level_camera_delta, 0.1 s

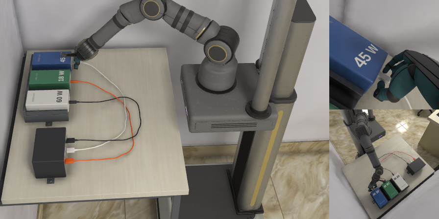R -305 1238 1506, -30 95 6, -7 -8 99, 11, tips 12 22 90, 15 54 92, 6 38 54. Base. Camera 1281, 3 70 71, 100 -5 0

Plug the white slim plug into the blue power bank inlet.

R502498500500500500516t501489501i498513499m500499506 B500500500
